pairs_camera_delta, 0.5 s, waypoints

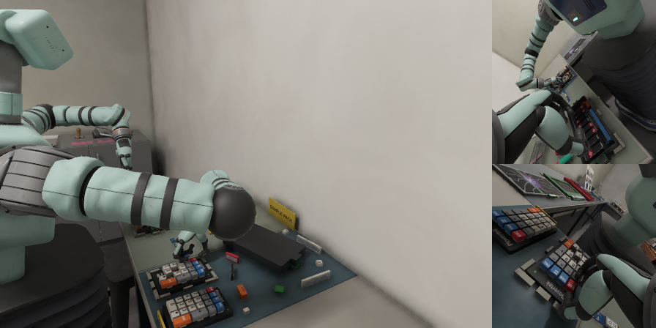R -136 252 774, 11 97 22, -86 20 -47, 16, tips 14 19 91, 15 58 87, 5 36 62. L -411 30 1014, -2 95 30, -55 -26 79, 17, tips 14 -19 91, 14 -60 92, 5 -37 62. Base. Camera 1297, 2 -95 -30

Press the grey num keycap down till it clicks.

R: position x=+5 y=-4 z=+1 rotation rx=+0.4 ry=+0.4 rz=-0.9 grip=-3 thumb thumb_x=+0 thumb_y=+2 thumb_z=-1 index index_x=-1 index_y=+1 index_z=+4 middle middle_x=+0 middle_y=+0 middle_z=+0 | L: position x=+2 y=+0 z=+1 rotation rx=+0.0 ry=+0.0 rz=+0.1 grip=+1 thumb thumb_x=+0 thumb_y=+1 thumb_z=+0 index index_x=-1 index_y=+0 index_z=+1 middle middle_x=+0 middle_y=+0 middle_z=+0 | base forward=+0 left=+0 turn_left=+0.0
